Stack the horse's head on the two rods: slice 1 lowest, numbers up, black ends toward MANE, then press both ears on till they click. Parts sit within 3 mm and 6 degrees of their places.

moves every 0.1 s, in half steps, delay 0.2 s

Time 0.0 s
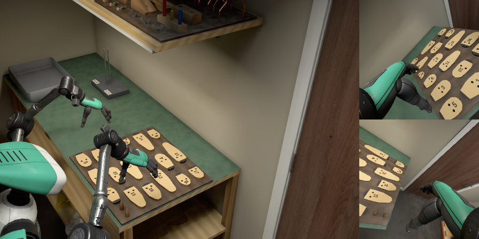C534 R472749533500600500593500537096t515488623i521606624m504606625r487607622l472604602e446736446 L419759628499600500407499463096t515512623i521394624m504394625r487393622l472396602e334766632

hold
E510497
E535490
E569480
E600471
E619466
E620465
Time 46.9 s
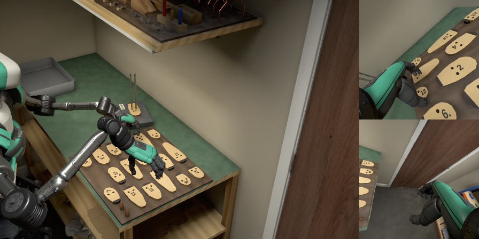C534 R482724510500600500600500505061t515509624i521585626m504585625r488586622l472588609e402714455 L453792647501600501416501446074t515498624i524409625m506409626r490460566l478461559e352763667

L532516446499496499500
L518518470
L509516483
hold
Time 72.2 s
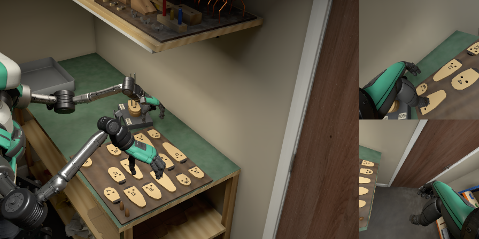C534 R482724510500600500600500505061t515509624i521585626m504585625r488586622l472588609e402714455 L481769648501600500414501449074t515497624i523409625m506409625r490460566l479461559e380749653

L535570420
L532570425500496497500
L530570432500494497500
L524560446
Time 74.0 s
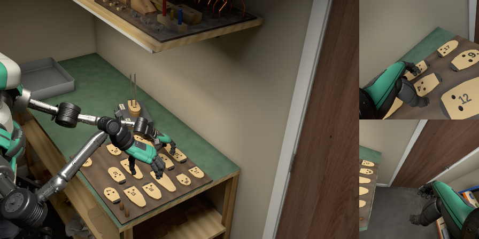C534 R482724510500600500600500505061t515509624i521585626m504585625r488586622l472588609e402714455 L494798620501600500418501443071t515496624i523410625m506410625r490460566l479461559e390749627

L500520500t500496500i500506500m500505500e501498499
L500512500t500496500i500505500m500505500e500498500
Lt500496500i500505500m500505500e500498500
Lt500496500i500505500m500505500
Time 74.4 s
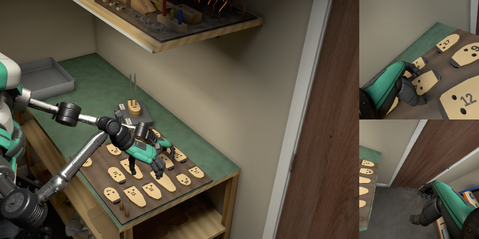C534 R482724510500600500600500505061t515509624i521585626m504585625r488586622l472588609e402714455 L494805621501600500418501443058t515490624i523419625m506417625r490460566l479461559e390748627

Lt500501500i501500500m500505500
L499500499t501494500i500502500m500502499
Lt501486499i500504500m500504499r500500497l500500498
L500496500t501480498i499508499m500507498l501500497
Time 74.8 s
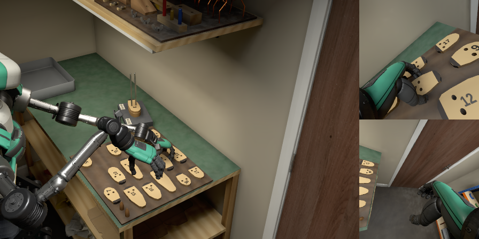C534 R482724510500600500600500505061t515509624i521585626m504585625r488586622l472588609e402714455 L494805621501600500418501443053t515490624i524422625m506422626r490460566l479461559e390748627

L499478501t501482498r500500497e501494513
L499458501t501482497i499510498m500510497r500500497l501499498e502490520
L499448501m500510498r500500497l501500498
L500452500i499510499r500500497l500500498
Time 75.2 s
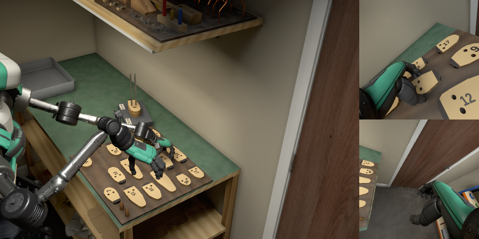C534 R482724510500600500600500505061t515509624i521585626m504585625r488586622l472588609e402714455 L494803621501600501418501443050t515487625i524422625m506421625r490460563l479461557e390748628

L500470500
L500488500i499509499r500499497l500500498
hold
Lr500499498l500499498
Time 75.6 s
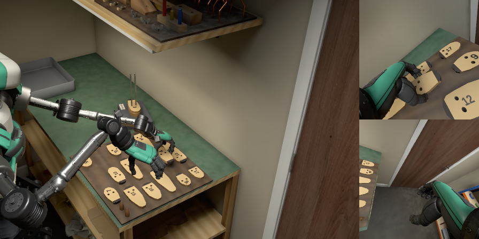C534 R482724510500600500600500505061t515509624i521585626m504585625r488586622l472588609e402714455 L494795621501600501418501443050t515487624i524423625m506422625r490460560l479460554e391746631

L497500503500502500500
L484496512500512500500
L466494525500524500500r500499499l500499499
L444492543500540500500
